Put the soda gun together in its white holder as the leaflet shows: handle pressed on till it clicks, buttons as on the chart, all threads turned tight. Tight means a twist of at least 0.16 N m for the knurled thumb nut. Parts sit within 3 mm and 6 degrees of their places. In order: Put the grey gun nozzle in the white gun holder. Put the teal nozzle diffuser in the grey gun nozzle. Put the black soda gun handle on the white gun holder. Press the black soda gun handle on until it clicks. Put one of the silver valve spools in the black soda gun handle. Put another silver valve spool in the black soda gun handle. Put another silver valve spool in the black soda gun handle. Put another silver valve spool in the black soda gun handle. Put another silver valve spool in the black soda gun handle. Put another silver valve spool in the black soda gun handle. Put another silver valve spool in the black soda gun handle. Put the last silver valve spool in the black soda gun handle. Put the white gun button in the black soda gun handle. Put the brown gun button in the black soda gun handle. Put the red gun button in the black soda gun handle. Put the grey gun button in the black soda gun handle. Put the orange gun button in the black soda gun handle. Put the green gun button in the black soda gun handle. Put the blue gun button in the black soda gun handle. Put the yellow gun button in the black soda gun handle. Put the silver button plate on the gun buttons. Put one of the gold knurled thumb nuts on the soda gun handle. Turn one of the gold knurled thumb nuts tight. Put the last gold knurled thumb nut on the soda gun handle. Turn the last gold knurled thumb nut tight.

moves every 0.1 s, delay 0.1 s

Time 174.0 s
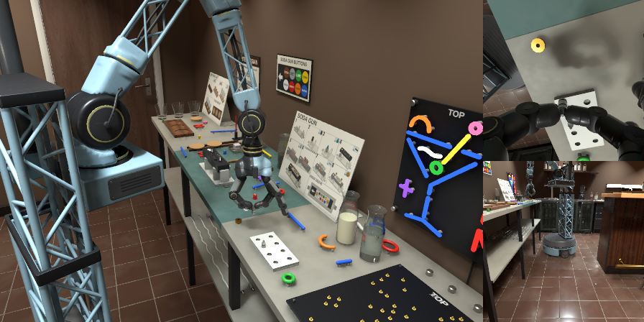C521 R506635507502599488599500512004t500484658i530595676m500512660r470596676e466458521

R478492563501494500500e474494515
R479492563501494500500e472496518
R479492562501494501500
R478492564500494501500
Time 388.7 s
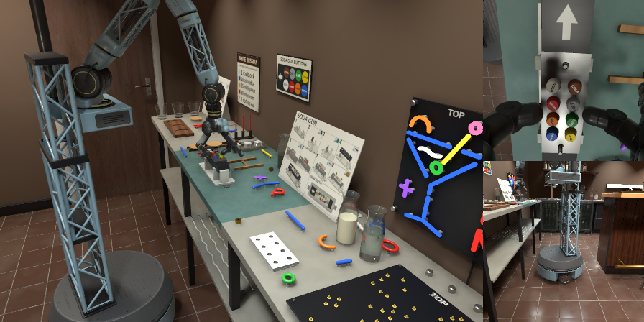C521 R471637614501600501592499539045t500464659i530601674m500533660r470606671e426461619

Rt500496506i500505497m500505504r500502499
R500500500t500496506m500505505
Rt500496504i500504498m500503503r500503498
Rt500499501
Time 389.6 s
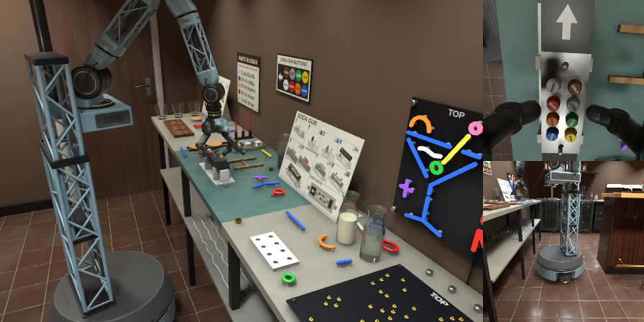C521 R472637614501600501592499539054t500461663i530615665m500538665r470618663e426461619

R500498500i500505496
R500488500i500504497r500505496
R500479500
R499483500i500503497r500503497
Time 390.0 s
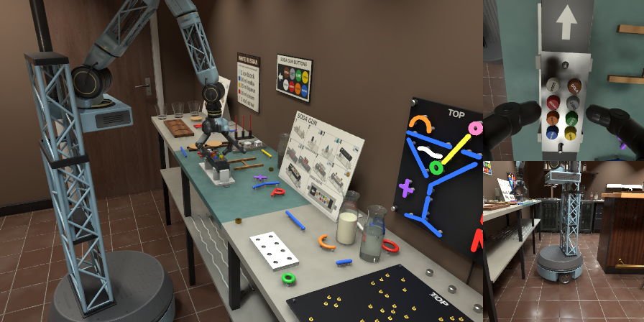C521 R472634614501600501592498539053t500461662i530621660m500538664r470622660e423458619

Ri500504497
Ri500504496
R501500500t500499501
R500498499t500501498m500498498r500501499
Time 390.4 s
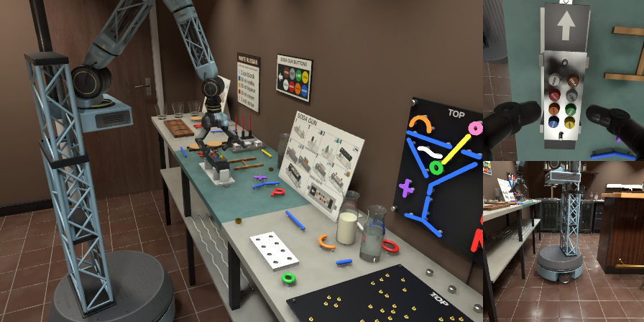C521 R472631614501600501592499539054t500461662i530623658m500538664r470624658e422457620

R502494490t500505496m500494496
R505492479t500509496m500491496
R509495465t500511498m500489498
R512502454t500508499m500494499
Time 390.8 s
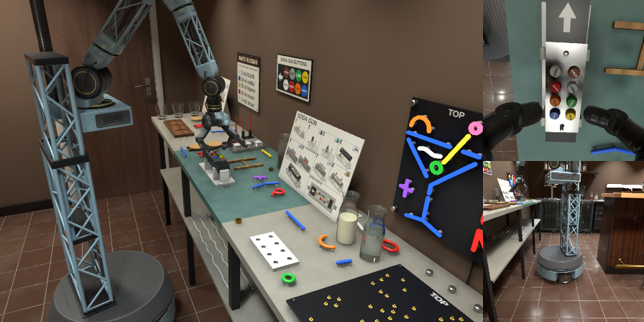C521 R473629609501600501592499539042t500466659i530625657m500531660r470625657e421457615

R515508444m500495500
R517512437t500502500
R517513433
R516513433500499499500t500501500
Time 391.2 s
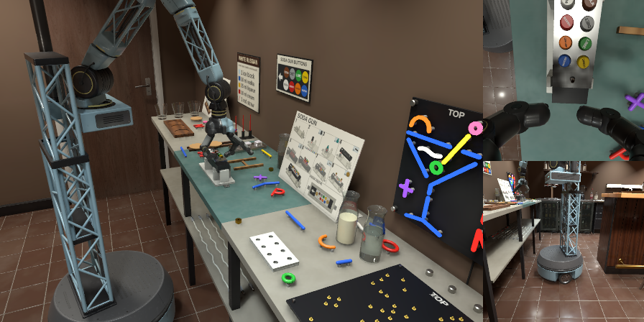C521 R479632585500600501592499539029t500472658i530625657m500525660r470625657e426463599

R517513433500496499500
R517512434500490499500
R516512437499481499500
R515511441499472499500
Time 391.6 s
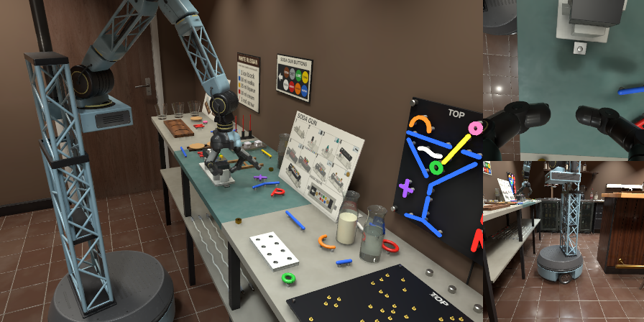C521 R487637558501600502588498548028t500473658i530625657m500525660r470625657e429472580

R514510446499468499500
R513510448499467499500
R512510450499467500500
R512510450499468500500
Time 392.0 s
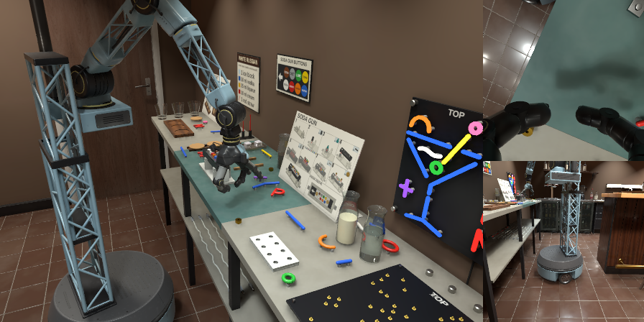C521 R493642536500600502557499582028t500473658i530625657m500525660r470625657e428483562

R512512451499471499500
R511515454499475499500
R509518466499483499500
R506518480499491499500
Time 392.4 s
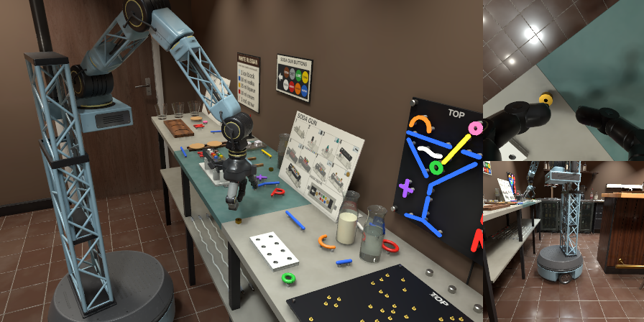C521 R498647516499600501520499598028t500473658i530625657m500525660r470625657e426495548

R502511492
R500504498
hold
hold
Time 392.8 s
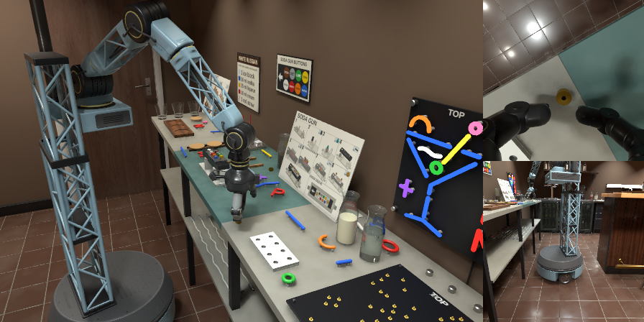C521 R499652513500600501516500599028t500473658i530625657m500525660r470625657e427498546

hold
hold
R498506501
R497514502
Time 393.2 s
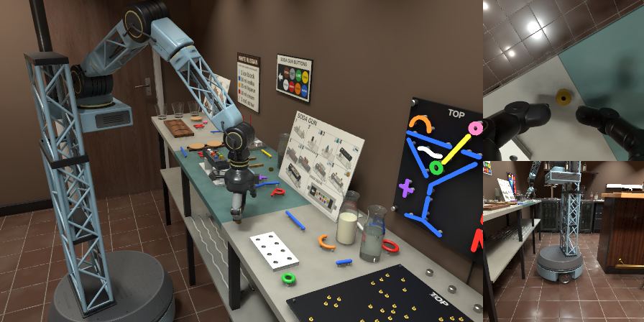C521 R498652513500600500516500599028t500473658i530625657m500525660r470625657e427498546

R497517502
R498514502
R499508501
hold
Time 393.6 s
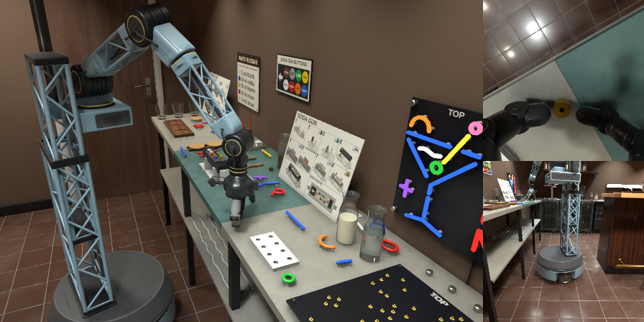C521 R498658514500600500516500599028t500473658i530625657m500525660r470625657e429502545

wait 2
Rt500503500m500496500
Rt500504500m500495500
Rt500504500m500495500
Rt500504500m500495500
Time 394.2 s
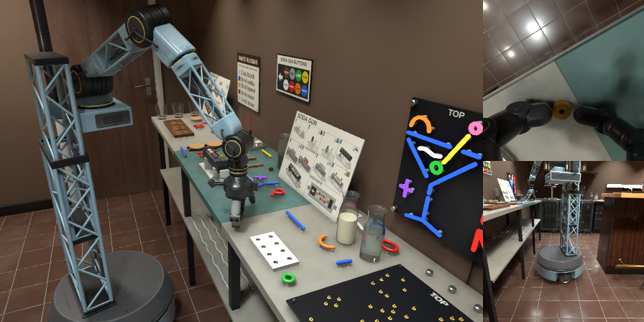C521 R498658514500600500516500599021t500476658i530625657m500520660r470625657e429502545

Rt500503500m500495500
Rt500503500m500495500
Rt500499499m500499499
Rt500501498i500497503m500496497r500497503
Rt500502498i500493506m500494497r500493506
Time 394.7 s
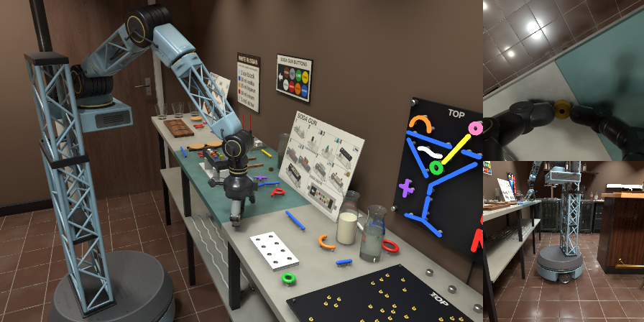C521 R498658514500600500516500599017t500477658i530625657m500517661r470625657e429502545

Ri500493506m500495497r500493506
Rt500503499i500492506m500496499r500492506
Ri500492506r500492506
Ri500492506r500492506
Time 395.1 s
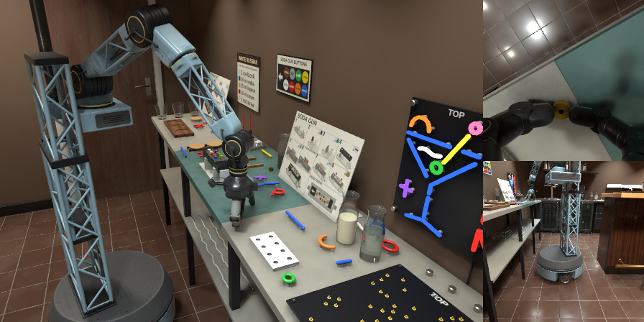C521 R498658514500600500516500599015t500477658i530616664m500516659r470616664e429502545

Rt500504499i500492505r500492505
Ri500493505m500495498r500494504
R500493500
R500480500i500495503r500495503
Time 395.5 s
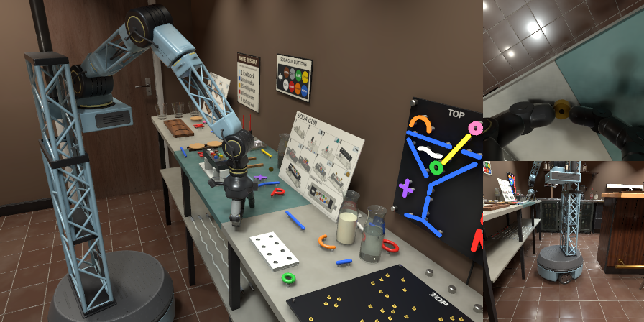C521 R498658514500600500516500599015t500478658i530608670m500516660r470608669e428501545

R501466502i500498501m500495498r500496502
R501457506t500504498i500498501m500494497r500496502
R504457515i500496502r500495503
R509464525i500495503r500494503
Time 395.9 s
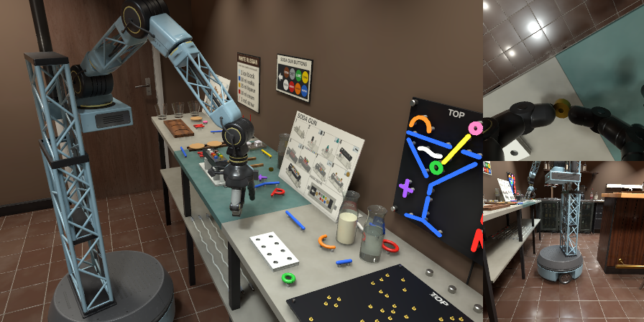C521 R498644515500600500516500599014t500478658i530604672m500516660r470603672e424490549

R513474539
R517484549i500495502m500494498r500496502
R517491558i500497501r500496501
R515494562
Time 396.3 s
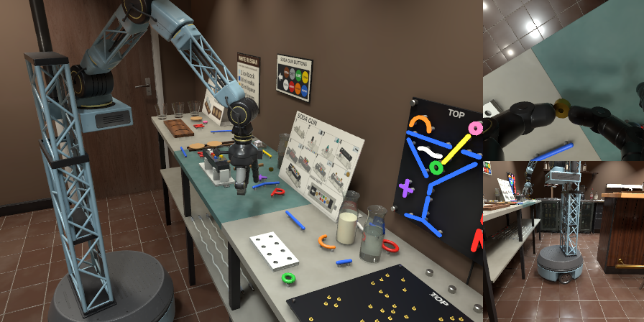C521 R503634532500600500516500599014t500478658i530598675m500516660r470597675e427483561

R508494565i500497501r500498501
R500494565
R492494565
R486494564
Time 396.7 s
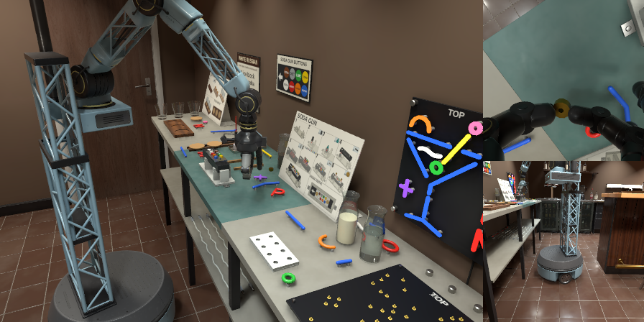C521 R506632558500600500516500599014t500478658i530595676m500515660r470595676e429476575

R483494563501496501500
R483493563501491501500
R482494562501485500500
R480494563501480500500
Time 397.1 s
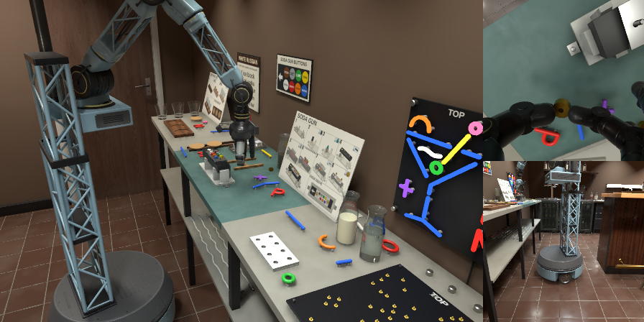C521 R499629584500600500508500600014t500478658i530595676m500515660r470595676e428468588

R474494560500477500500
R468494557500475501500
R462494552500475501500
R457494546501476500500
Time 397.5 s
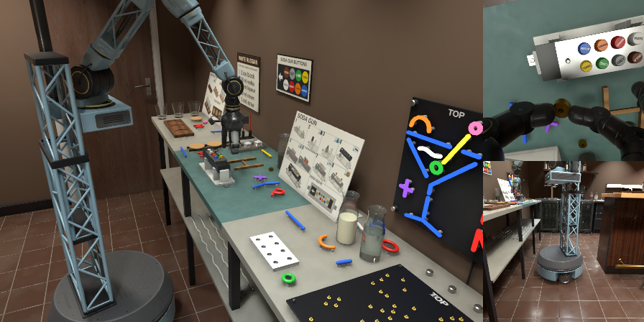C521 R487627608500600500474500597014t500478658i530595676m500515660r470595676e423461598

R456497540501479500500
R460500535501483501500
R470504527500488501500
R480510518500493501500
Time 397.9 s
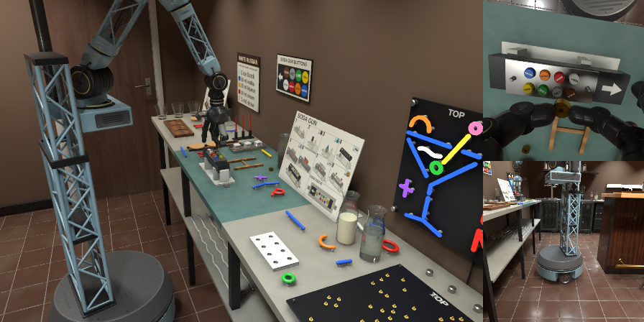C521 R470626624500600500448500586014t500478658i530595676m500515660r470595676e418456604

R488510510
hold
R499501501
hold
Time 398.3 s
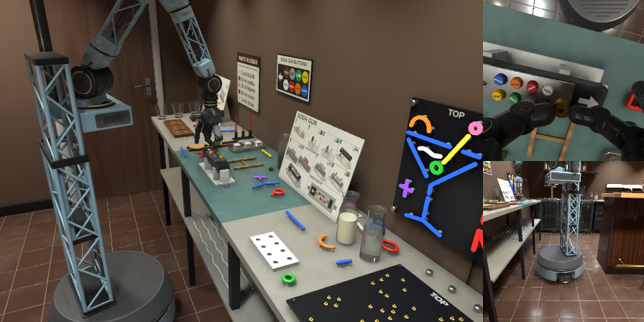C521 R466629628499600500445500584014t500478658i530595676m500515660r470595676e419456606

hold
hold
hold
R500502500
R500504501
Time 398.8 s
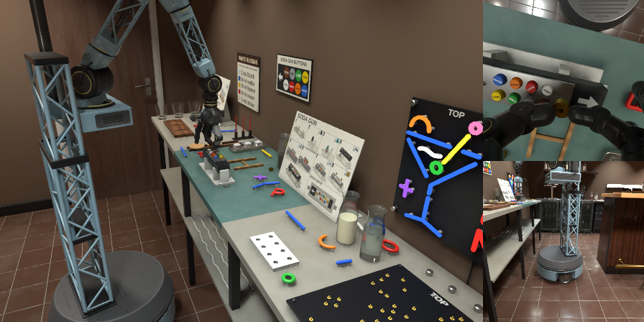C521 R465629628499600500445499584014t500478658i530595676m500515660r470595676e420457606

R500505501
R500504501
R500504500
R500500500
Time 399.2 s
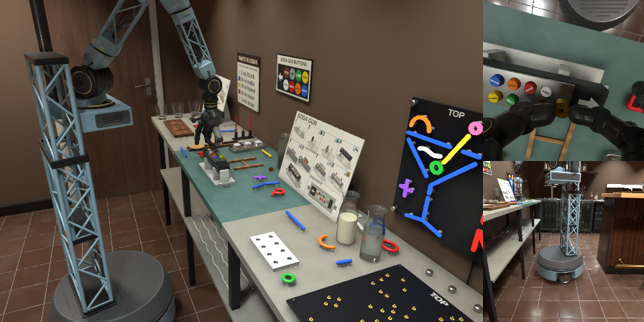C521 R466631628499600500445499584014t500478658i530595676m500516660r470595676e421457607

hold
hold
hold
hold
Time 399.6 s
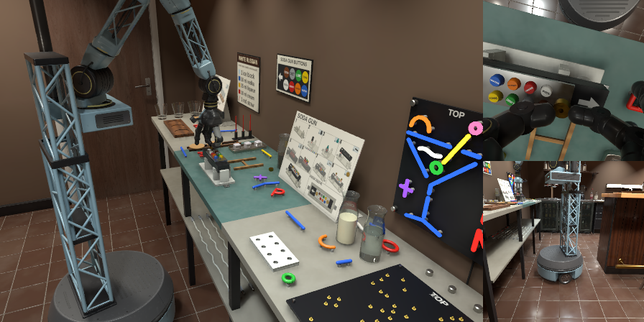C521 R466631628499600500445499584014t500478658i530595676m500516660r470595676e421457607

hold
R500497500
R500496500
R500496500
hold
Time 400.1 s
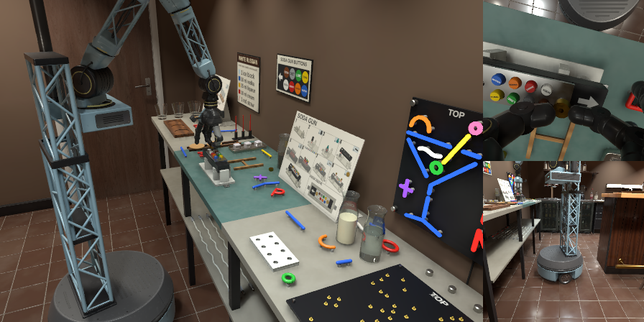C521 R466630628499600500445499584014t500478658i530595676m500516660r470595676e420457607

hold
hold
R499500500497500496500
R499501501494500493500e495493533
R499500503493500492500
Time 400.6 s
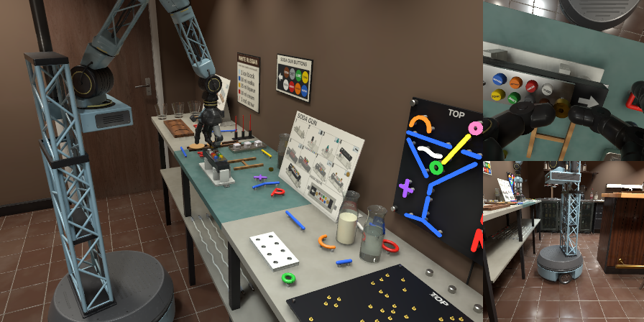C521 R466630628502600498445503584014t500478658i530595676m500516660r470595676e419455613

R499499501493500493500e494494539
R499499500495500494500
hold
hold
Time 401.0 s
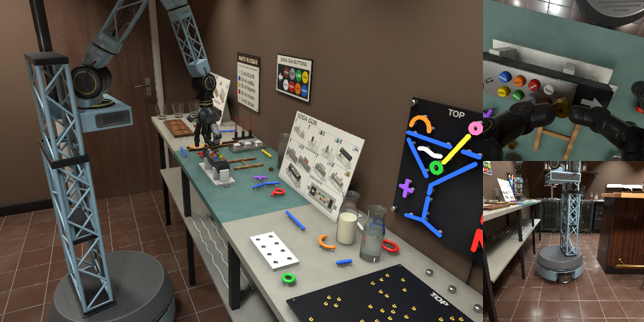C521 R466630628511599491446514583014t500478658i530595676m500516660r470595676e417453625

hold
hold
R500501500
R500502500
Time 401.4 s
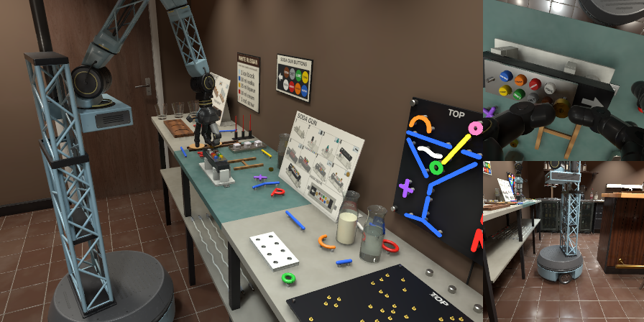C521 R466630628512599490446515583014t500478658i530595676m500516660r470595676e417454625

R501503499
R501504499
R500504500
R499504500
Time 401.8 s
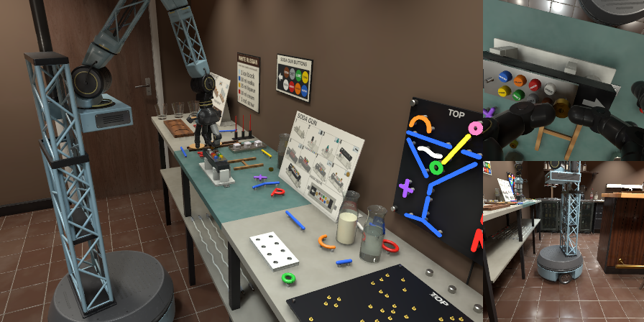C521 R466631628512599490446515583014t500478658i530595676m500515660r470595676e418454626

R500500500
hold
hold
hold
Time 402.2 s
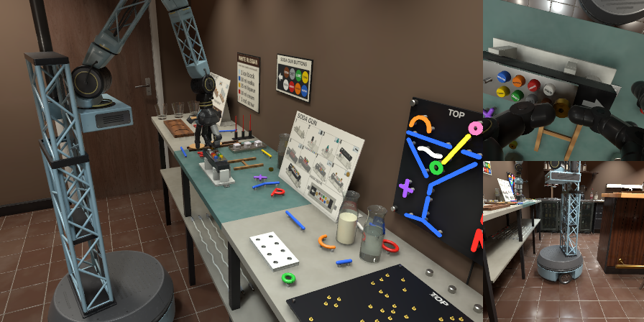C521 R466631628512599490446515583014t500478658i530595676m500516661r470595676e418454626

hold
hold
R499496500
R499494500
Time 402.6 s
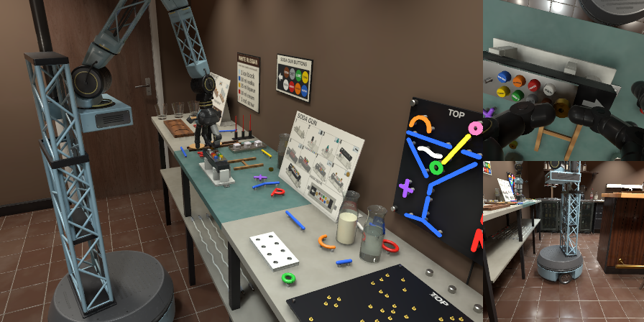C521 R466631628512599490446515583014t500478658i530595676m500516661r470595676e418454625

R499495500
R500498500
hold
hold
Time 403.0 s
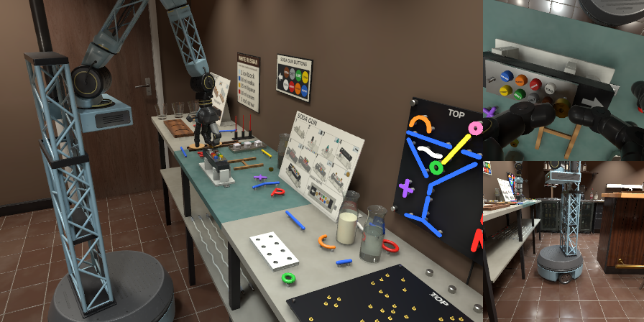C521 R466630628512599490446515583014t500478658i530595676m500516661r470595676e417453625

hold
R500502500m500493496
R501503501
R500504501
R500504501
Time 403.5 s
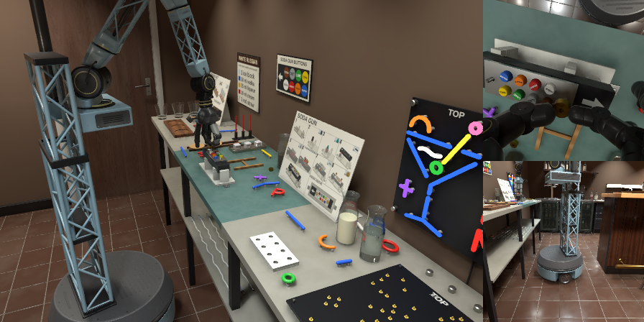C521 R466630628512599490446515583014t500478658i530595676m500515660r470595676e418454625

R499505500
R500505500
R500505500
R500504500
